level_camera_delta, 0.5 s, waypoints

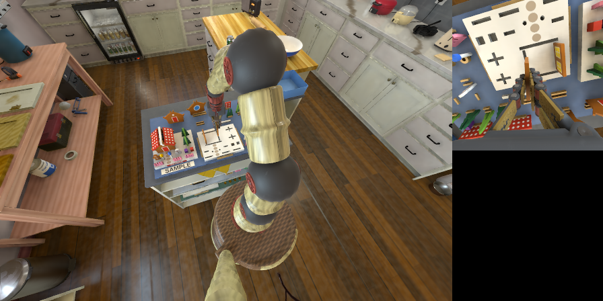R -52 714 581, -2 100 4, -99 -1 -11, 6. Base. Camera 836, 0 87 50, 100 0 0

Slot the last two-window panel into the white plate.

R502528490500478500494 B500500500
